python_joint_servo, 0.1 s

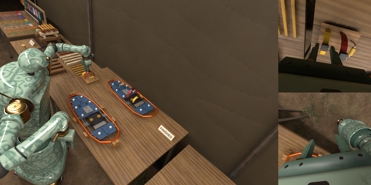R joints 103 89 -71 134 -124 129 97, 358 -372 952, 0 -1 -100, -99 13 0, 66. L joints 101 95 -83 111 130 -115 -93, 397 503 897, 0 0 -100, 55 -84 0, 35. Torso joints 205. Base. Camera 572 -970 1829, 19 76 -62, 98 -14 12
right.servo_j([1.798, 1.552, -1.232, 2.336, -2.168, 2.255, 1.699])
right.gripper.move(0.066)
left.servo_j([1.770, 1.658, -1.443, 1.941, 2.264, -2.004, -1.615])
left.gripper.move(0.035)
torso.move(0.205)
base.move(0.000, 0.000, 0.000)

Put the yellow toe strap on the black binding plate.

left.servo_j([1.758, 1.661, -1.456, 1.946, 2.236, -1.967, -1.632])
